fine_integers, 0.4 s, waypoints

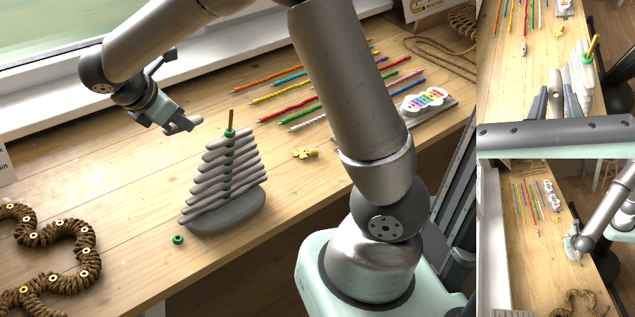R 291 -335 996, -62 -27 -73, -39 92 0, 24. Base. Camera 449 481 1617, -24 -72 -65, -96 26 7
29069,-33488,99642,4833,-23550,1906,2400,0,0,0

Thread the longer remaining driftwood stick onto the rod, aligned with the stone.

23501,-33613,106279,5033,-23473,1963,0,-19,-12,0
